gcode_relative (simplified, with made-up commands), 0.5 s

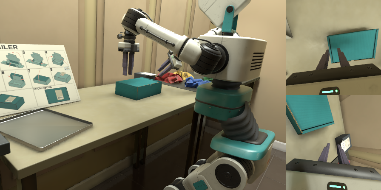R 546 -187 118, 72 -2 -69, 64 -37 67, 31. L 547 125 136, 0 0 -100, 8 -100 0, 35. Base. Camera -286 968 334, 62 -74 -26, -75 -66 8

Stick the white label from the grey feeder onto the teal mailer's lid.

T1 G91 G1 X50.7 Y-63.5 Z-14.0 A-16.0 B-8.5 C16.1 S31.0
T2 G91 G1 X0.7 Y-0.4 Z-0.1 A-0.2 B-0.2 C0.1 S0.0
